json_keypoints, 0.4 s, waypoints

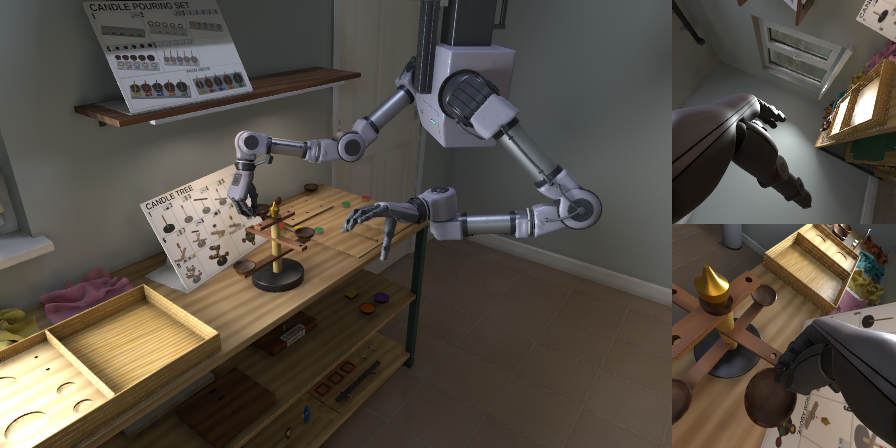R 604 -85 191, -31 -17 -94, 60 73 -33, 0, tips 14 42 124, 21 53 126, 5 52 124, -12 43 56, -28 40 51. L 314 365 309, 59 53 -61, -77 13 -62, 96, tips 15 12 123, 26 -105 124, 5 -106 125, -16 -106 122, -40 -102 103. Base. Camera 493 1360 851, -10 -89 -44, -99 10 1
{"right": {"points": [641.2, -64.6, 302.9, 598.4, -91.9, 193.8, 610.3, -77.3, 187.2], "thumb": [14.4, 42.0, 123.8], "index": [20.9, 52.8, 125.6], "middle": [5.0, 52.3, 124.2], "ring": [-11.7, 42.5, 55.8], "little": [-27.8, 40.3, 50.9]}, "left": {"points": [244.1, 300.9, 382.6, 269.7, 372.7, 273.3, 359.0, 357.4, 345.7], "thumb": [15.0, 12.0, 123.1], "index": [25.9, -105.4, 124.4], "middle": [5.0, -106.2, 125.3], "ring": [-16.1, -106.4, 121.7], "little": [-39.7, -102.0, 103.2]}, "base": [0.0, 0.0, 0.000]}

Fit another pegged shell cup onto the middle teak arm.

{"right": {"points": [663.3, -11.6, 307.6, 620.7, -36.8, 197.9, 633.2, -22.5, 191.6], "thumb": [19.5, 71.9, 108.8], "index": [19.0, 34.3, 116.7], "middle": [5.0, 40.3, 117.2], "ring": [-11.6, 42.5, 55.8], "little": [-27.6, 40.7, 50.4]}, "left": {"points": [244.1, 300.9, 382.6, 269.7, 372.5, 273.2, 359.0, 357.2, 345.6], "thumb": [15.0, 11.9, 123.1]}, "base": [0.1, 0.3, 0.000]}
